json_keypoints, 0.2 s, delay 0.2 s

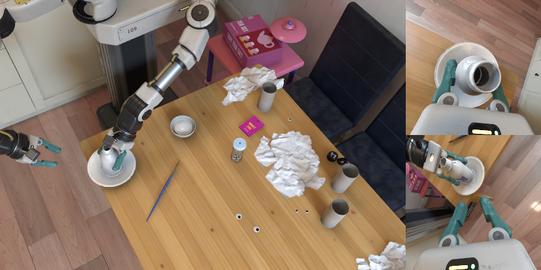R 349 -486 142, 28 62 -73, 69 -66 -30, 24. L 392 -348 62, 9 -65 -76, -99 -15 0, 58. Camera 1003 -505 1121, -42 35 -84, 57 82 6
{"right": {"points": [315.5, -560.4, 230.6, 334.1, -471.7, 149.0, 364.3, -500.9, 135.9]}, "left": {"points": [381.0, -270.6, 153.2, 353.8, -354.1, 62.6, 431.0, -342.4, 62.3]}}

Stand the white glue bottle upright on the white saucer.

{"right": {"points": [315.5, -560.3, 230.7, 334.1, -471.5, 149.0, 364.2, -500.8, 136.0]}, "left": {"points": [380.6, -270.7, 153.0, 346.7, -355.1, 62.3, 437.7, -341.4, 62.2]}}
